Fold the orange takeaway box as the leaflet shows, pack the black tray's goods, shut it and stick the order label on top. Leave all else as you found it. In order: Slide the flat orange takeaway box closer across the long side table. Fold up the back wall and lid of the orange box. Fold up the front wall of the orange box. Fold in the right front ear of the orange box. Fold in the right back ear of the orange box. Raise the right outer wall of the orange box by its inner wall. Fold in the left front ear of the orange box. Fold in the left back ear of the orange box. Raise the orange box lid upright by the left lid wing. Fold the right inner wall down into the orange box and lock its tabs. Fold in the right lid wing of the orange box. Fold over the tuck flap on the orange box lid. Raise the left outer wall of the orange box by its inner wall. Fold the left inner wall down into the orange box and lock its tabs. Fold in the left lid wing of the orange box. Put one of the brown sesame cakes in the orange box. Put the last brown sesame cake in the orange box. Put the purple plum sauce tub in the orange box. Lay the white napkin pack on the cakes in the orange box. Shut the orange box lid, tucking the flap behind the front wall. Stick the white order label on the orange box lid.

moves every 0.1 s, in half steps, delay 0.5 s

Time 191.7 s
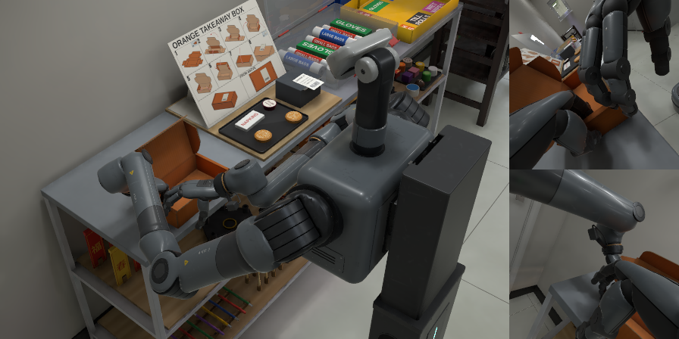C540 R450779538459591491411463526074t517501624i528592624m506592624r483593621e563746592 L430791557500600500442499418004t517459621i525440623m506438623r486437619e456746462

R501498498
hold
R500500500
hold
R498500499 L498504499
R500504500 Lt502478489i499514494m500504499
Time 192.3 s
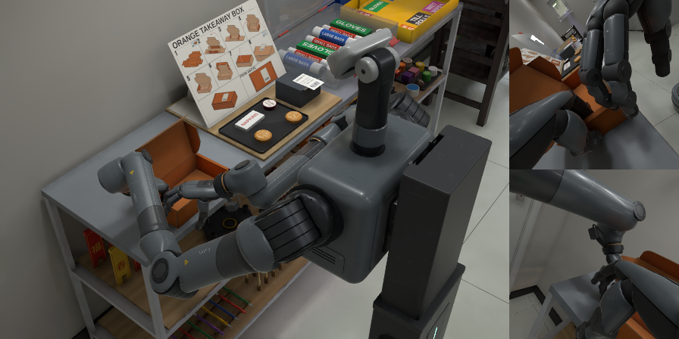C540 R450779538459591491411463526074t517501624i528592624m506592624r483593621e563746591 L430791557500600500442499418004t517459621i525440623m506439623r486438619e456746462

R500512503500498500500 Lt501485494i499510496m500502500r500505498
R501520506500496500500 Lt500492497i500506498m500500501r500503499
R502522507500496500500 Lt499496499i500503499m500499501r500501500
R502522507500496500500 Lt499498499i500502499r499500500
R501522506500496500500 Lt499499500i500501500
R501528508498496499500r500498500 Li500503500m500501500r500499500
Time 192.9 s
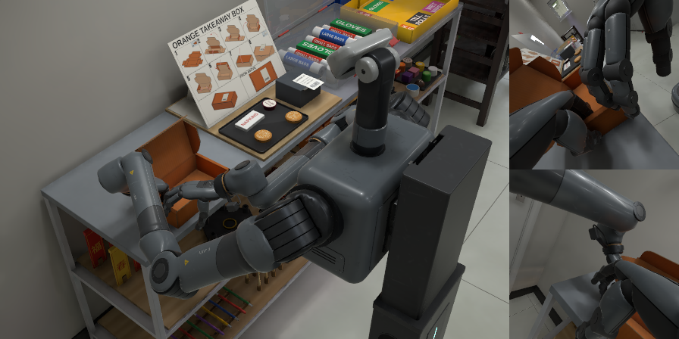C540 R450779538459591491411462526074t517501624i528592624m506592624r483593621e563746591 L430791557500600500442500418004t517459621i525440623m506438623r486438619e456746462

R501534508498496496500 Lt500499500
R500534510r500495501 Lt501499500m500501500r500499500
R497532510r501493502 Li500503499r500499501
Rr501489503 Lr500499501
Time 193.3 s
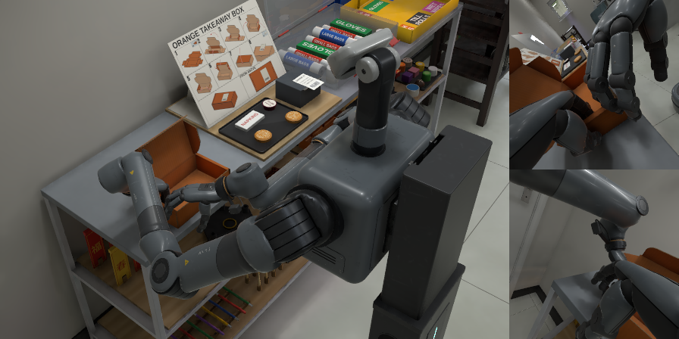C540 R450783538458590490411461523074t517501624i528592624m506592624r483594621e565747591 L430791557499600500442499418007t516461622i525439624m506437624r486437620e456746462

Rr501488503
Rr501487503
R497528510r501486502 Lr500501500
Rr501485502 Lt500499500i500502500
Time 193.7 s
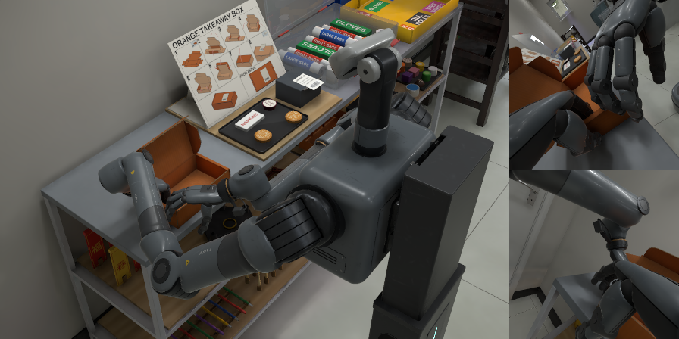C540 R451784539456589490411459519074t517501624i528592624m506592624r483600619e567748591 L430791557499600500442499418007t516461622i525439624m506437625r486436620e456746462

Rr502484502 L497502500i500501500
R498528509493502490500r502483502 L497498500t500500499i500501500m500501500r500499500
Rr502482502 L496494502t500501500i500499500m500499500r500498500
Rr502481502 L496492502t500502500i500499500m500498500r500497500
Rr502480502 L496484502t500503501i500498500m500497500r500497500
Rr502479502 L496472502500496500500t500504500i500497499m500497499r500497500
